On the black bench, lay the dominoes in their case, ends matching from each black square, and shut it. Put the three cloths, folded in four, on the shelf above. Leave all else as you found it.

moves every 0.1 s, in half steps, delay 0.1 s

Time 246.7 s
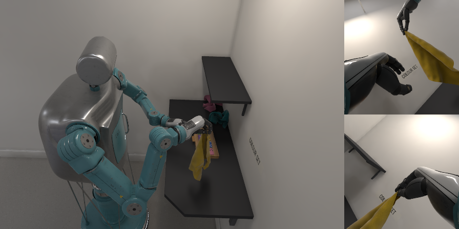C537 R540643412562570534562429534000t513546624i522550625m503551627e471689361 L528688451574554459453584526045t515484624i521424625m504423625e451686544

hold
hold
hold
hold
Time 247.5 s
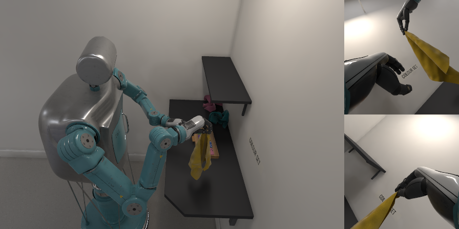C537 R540643412562570534562429534000t514546624i522550626m503550627e471689361 L528688452574553459453584526045t515484624i521424625m504423625e450686544

hold
hold
hold
hold
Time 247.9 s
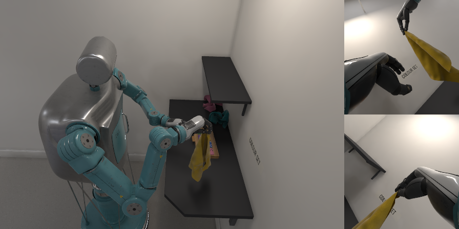C537 R540643412562570534562429534000t514546624i522550626m503550627e471689361 L528688452574554459453584526045t515484624i521424625m504423625e450686544

hold
hold
hold
hold
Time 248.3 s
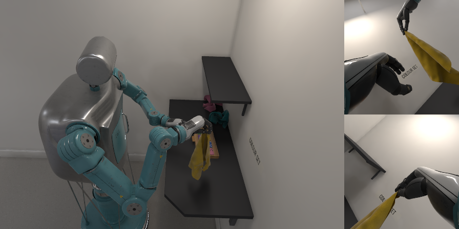C537 R540643412562570534562429534000t514546624i522550626m503550627e471689361 L528688452574554459453584526045t515484624i521424625m504423625e450686544

hold
hold
hold
hold
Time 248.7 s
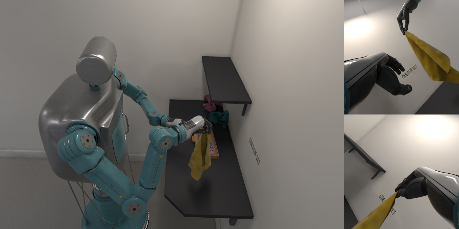C537 R540643412562570534562429534000t514546624i522550626m503550627e471689361 L528688452574554459453584526045t515484624i521424625m504423625e450686544

hold
hold
hold
hold
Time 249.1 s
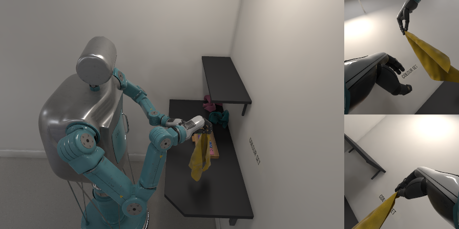C537 R540643412562570534562429534000t514546624i522550626m503550627e471689361 L528688452574554459453584526045t515484624i521424625m504423625e450686544

hold
hold
hold
hold
